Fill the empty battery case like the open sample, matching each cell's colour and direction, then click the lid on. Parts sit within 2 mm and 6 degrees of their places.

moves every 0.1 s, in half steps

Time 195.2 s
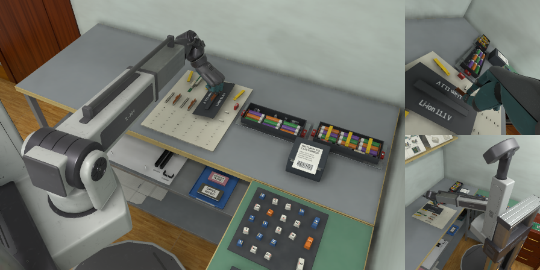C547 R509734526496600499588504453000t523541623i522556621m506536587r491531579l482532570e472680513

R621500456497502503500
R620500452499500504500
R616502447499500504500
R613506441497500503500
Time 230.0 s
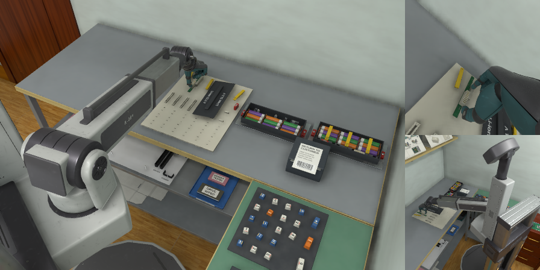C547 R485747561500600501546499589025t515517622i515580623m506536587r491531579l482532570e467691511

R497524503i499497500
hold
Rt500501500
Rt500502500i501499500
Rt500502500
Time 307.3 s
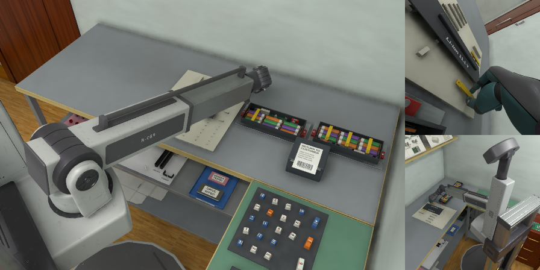C547 R535751546523589538422494562000t515540622i515565622m506536584r491530574l482531565e530700495

Rm500498496r500499496
Rm500498496
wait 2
R500496500
R500490500
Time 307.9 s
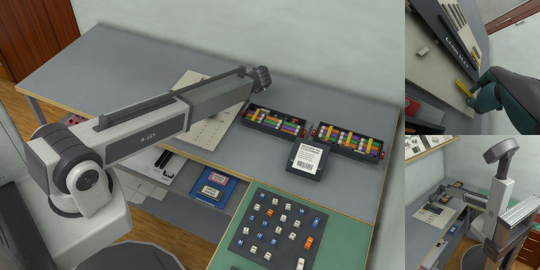C547 R535750546523590538422494562000t515540622i515565622m506535581r491530571l482531564e530700495

R503476500
R509464502500506500500
R523454510500520500500
R540452518500536500500
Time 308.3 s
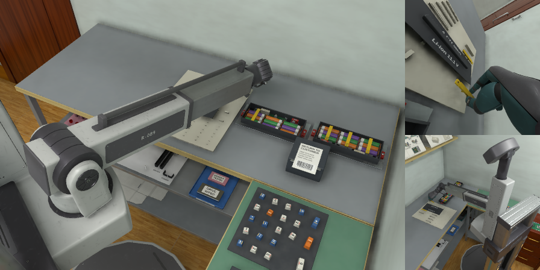C547 R538742547527590535428494569000t515540622i515565622m506534580r491530571l482531564e530694495

R558458520500550500500
R567464518500560500500
R571472511499564499500
R572482504499564499500
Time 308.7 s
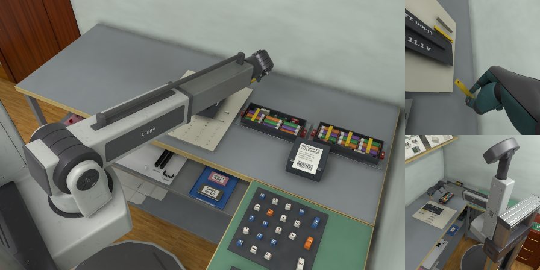C547 R552736550538590521463495593000t515540622i515565622m506534580r491530571l482531564e530687497

R571490494499564499500
R570494485500566497500
R564498477500564497500
R560500470499566499500
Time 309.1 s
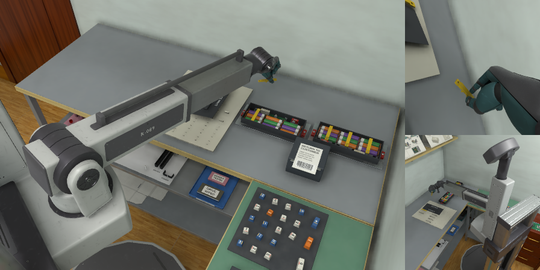C547 R567735546543590501508495600000t515540622i515565622m506534580r491530571l482531564e529686499

R555500461499566499500
R549498455500564497500
R543500450499566499500
R536500446499566499500
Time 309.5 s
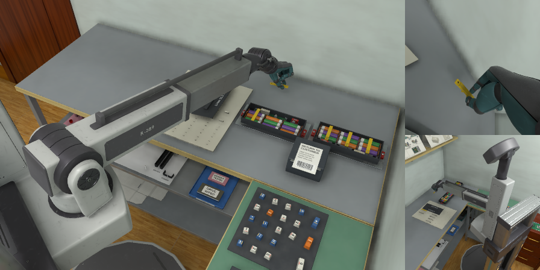C547 R576735536538591482552495585000t515540622i515565622m506534580r491530571l482531564e528686501

R527500441497566497500
R520500437497566497500
R510500436499564499500
R500500435497566500500
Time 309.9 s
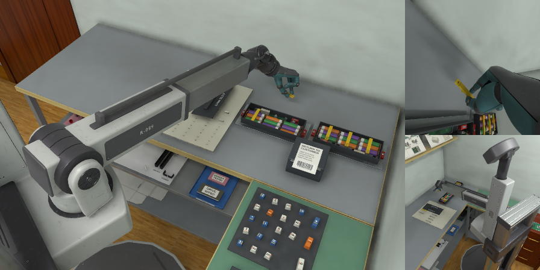C547 R579735524528590468581495558000t515540622i515565622m506534580r491529571l482531564e527686503

R491500435497566500500
R484500437497564500500
R475504439497564500500
R465508441497566500500
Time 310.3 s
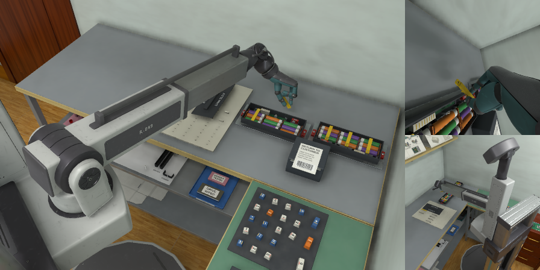C547 R574735509508591459599495509000t515540622i515565622m506534580r491529571l482531564e526686505

R458514445496564502500t499504498m501499498l501500500
R455520451497562503500
R454522461499554501500
R459520471499546501500
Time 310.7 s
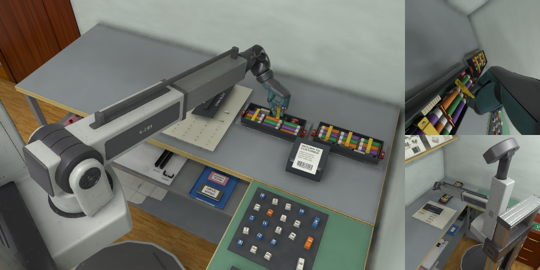C547 R565739501492591459596496472000t515540621i515565623m507534580r492529571l483531563e525689507

R469516480497534503500
R478514488497522503500
hold
hold
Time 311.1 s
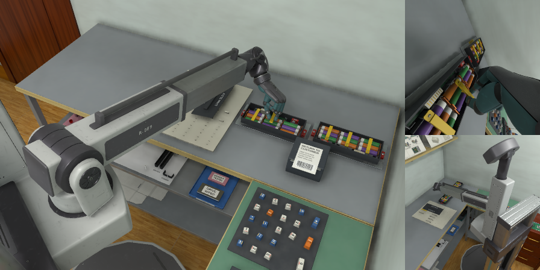C547 R560741498484590460590496456000t515540621i515565623m507534580r492529571l483531563e525691509

hold
R500506500498504496500
R500510500498508493500
R499514501498510493500
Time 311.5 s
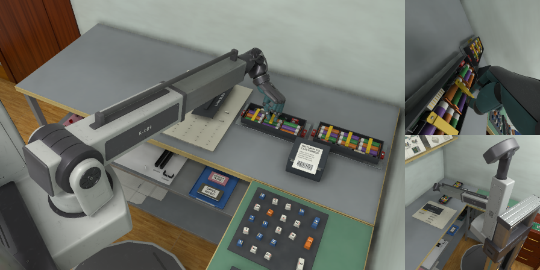C547 R560743499486590460588493453000t515540621i515565623m507534580r492529571l483531563e525693510

R500514500498508493500
R501512499
R501508496
R503506494
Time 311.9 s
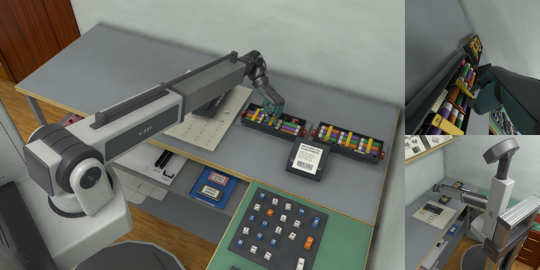C547 R559745498487590459587490451000t515540621i515565623m507534580r492529571l483531563e525696511

R504504496
R503504497
R500506500
hold
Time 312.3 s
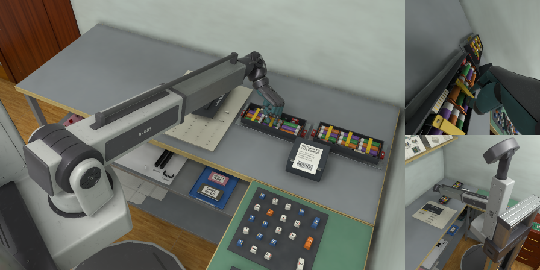C547 R560746498487590459587491451000t515540621i515565623m507534580r492529571l483531563e525697510

hold
hold
Rt499502500i500498500m500500499r500500499
Rt500499500i500499500m500500501r500500499l501500500
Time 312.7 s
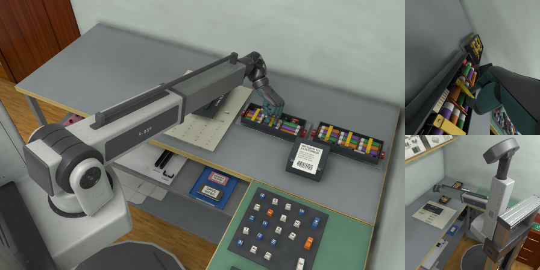C547 R560746498487590459587491451000t515540622i515565623m507534580r492529571l483531563e525697511

Ri500501500m500499500r499500500l499500500
Rm500500499r499500500l500500501
Rt500499500i500502500m500500499r501500500l501500500
Ri500502500r501500500l501500500
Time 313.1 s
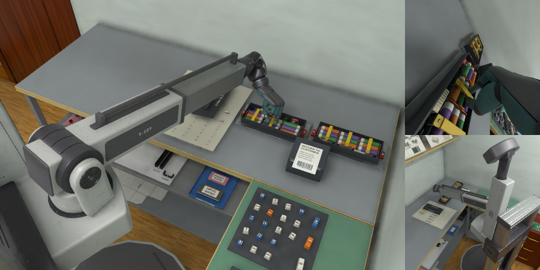C547 R560746498487590459587491451000t515539622i515566623m507534580r492529571l482531563e525697510

Rt500494500i500505500m500500502r500500502l500500502
Rt500490500m500501504r499501503l500500504
Rt500490500m500501503l500501506
Ri500501500m500501503r500501503
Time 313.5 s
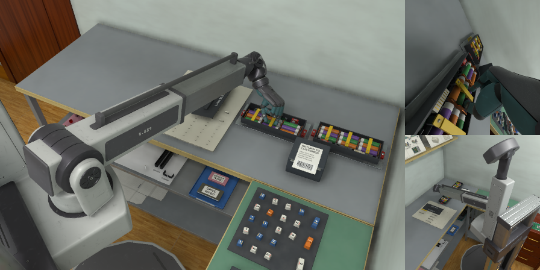C547 R560746498487590459587491451009t515529622i515570623m507535583r491530575l482531567e525697510

R501494499i500499500m500501503r500501503
R501484499l500501502
R497472497i500498500m499501502l500501502
R490462493
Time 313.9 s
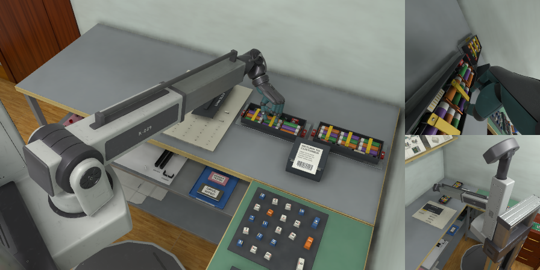C547 R559743498487590459587491451010t515527622i515569623m507536586r491531578l482532569e524694510

R485462492
R487468494m500500501
R491480495
hold
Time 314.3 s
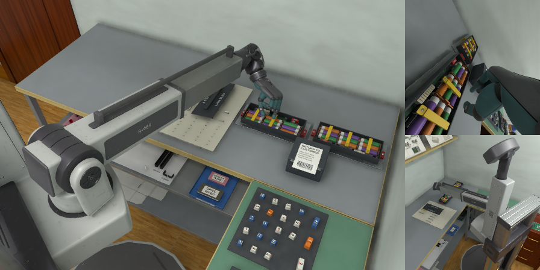C547 R556736497487590459587491451010t515527622i516568623m506536587r491531578l482532570e522689509

hold
hold
R492498509503500500500
R481496521506500500500
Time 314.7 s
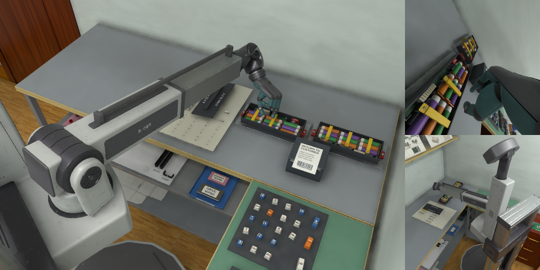C547 R555736498487591461587491451010t515527622i516568623m506536587r491531578l482532570e521688509

R465494538508500500500
R449494553513498498500
R431492567517498496500
R417492576520498496500
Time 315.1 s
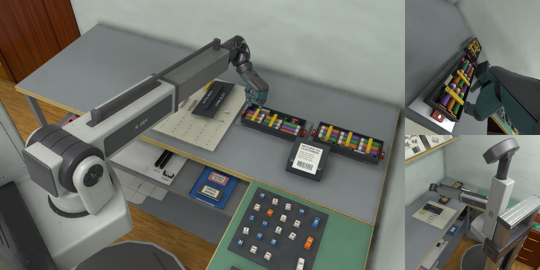C547 R543735511489595470587494451010t515527622i516568623m506536587r491531578l482532570e511685515

R409496579520498496500
R405498581521498498500
R402500578521498498500
R400502577521498498500
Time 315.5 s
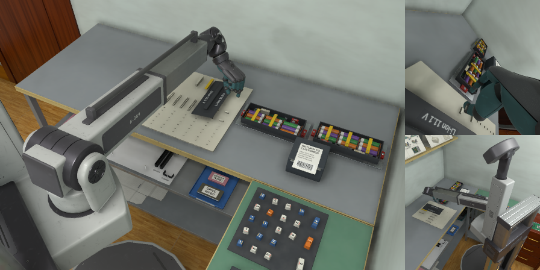C547 R522735528493598484588499452010t515527622i516568623m506536587r491531578l482532570e492682523

R399508573521498498500
R402512565521498498500
R413518556520498499500
R431520543517498499500
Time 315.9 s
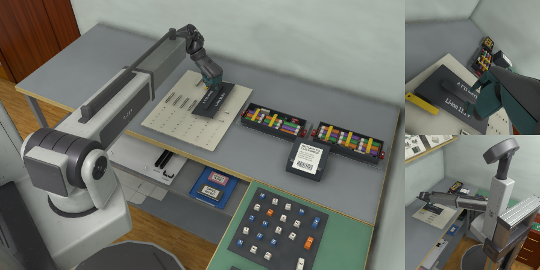C547 R503738542495600498588503453010t515527622i516568623m506536587r491531578l482532570e472683529

R450520531511498499500
R468514517508500500500
R486508509
hold
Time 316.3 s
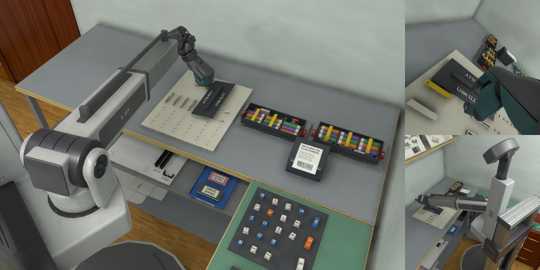C547 R496741546496600503589505454010t515527622i516568623m506536587r491531578l482532570e465685530

hold
R501498499
R501498499
hold
R507504501
R516514506
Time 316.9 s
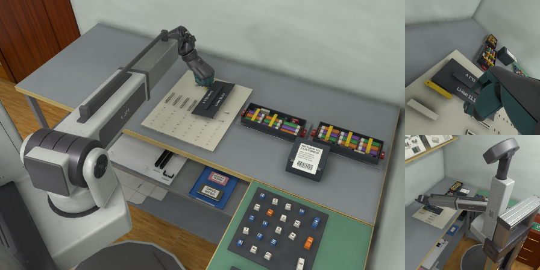C547 R496741546495600503589505454010t515527622i516568623m506536587r491531578l482532570e465686531

R519522509
R516526506
R511524502
R513518498
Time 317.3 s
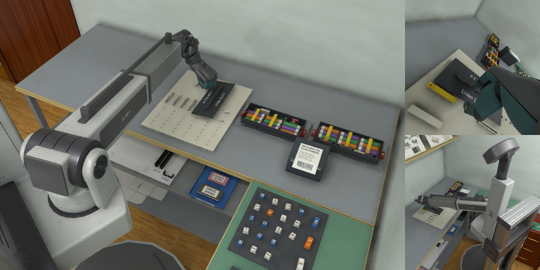C547 R500746548495600503589505454010t515527622i516568623m506536587r491531578l482532570e468690532

R514510494
R517502491
R517496491
R515496492i499501500
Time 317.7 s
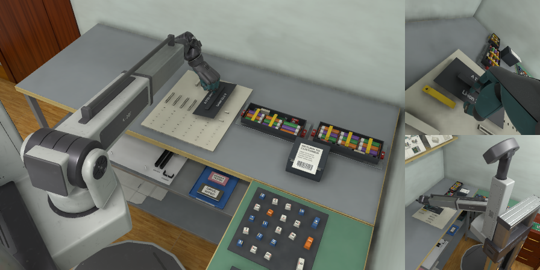C547 R502747546495600503589505454009t515527622i516567623m506536587r491531578l482532570e470691531

R507488498
R497476506
R485474522498498496500
R474486544498496490500
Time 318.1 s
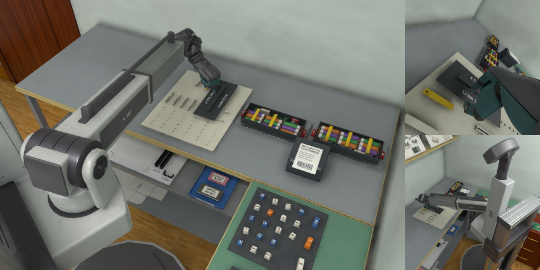C547 R502743548497600502589504454010t515527622i515568623m506536587r491531578l482532570e470688533

R470496551497496489500
R476500541498496490500
R486500525
hold
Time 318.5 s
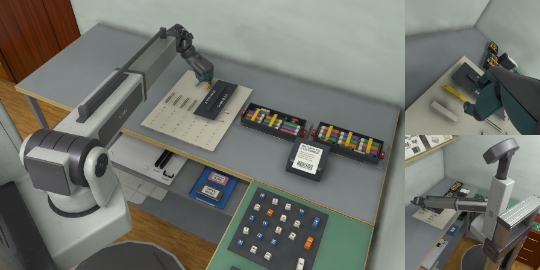C547 R497742556503600501590497457010t515527622i515568623m506536587r491531578l482532570e462689541

R500500500500500500500
hold
hold
R501494501
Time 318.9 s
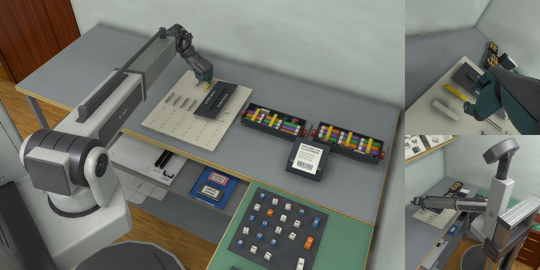C547 R497743557503600501590497457010t515527622i515568623m506536587r491531578l482532570e462689541

R501490501
R501498499
R501508499
R501508499503498500500
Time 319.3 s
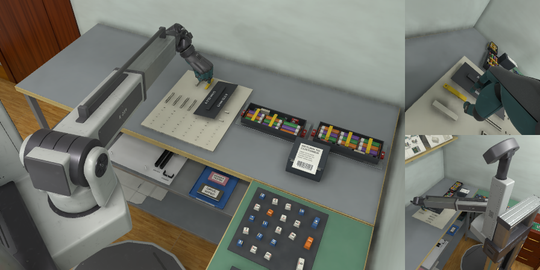C547 R497742557503600501590497457010t515527622i515568623m506536587r491531578l482532570e462689541

hold
R501500499500500500500
hold
hold
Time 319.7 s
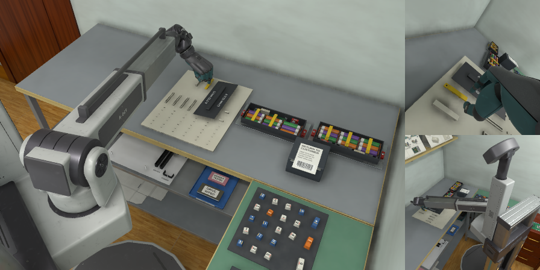C547 R496743557504600501590497457010t515527622i515568623m506536587r491531578l482532570e462690541

R509508502t500501500i500501500
R513518506t500504500i500498500
R516526509499500499500
R517530508t500504500i500497500
